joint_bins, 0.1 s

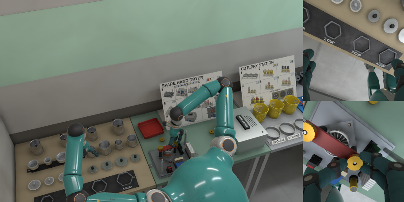R joints 150 76 -102 137 117 -76 159, 334 -156 976, 1 -2 -100, 24 -97 3, 18, tips 0 -18 145, 12 18 147, -12 17 147. L joints 125 86 -70 94 -70 110 -50, 484 328 1086, 0 0 -100, 0 -100 0, 126, tips 0 75 145, 12 -74 147, -12 -74 147. Torso joints 395. Base. Camera -430 704 2346, 55 -49 -68, -67 -74 -1

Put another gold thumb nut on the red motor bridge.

122 129 135 128 127 125 87 43 128 127 128 128 129 128 128 129 128 128 128 128 128 128 128 128 255 128 128 128 128 128 128 128 128 128 128 128 128 128
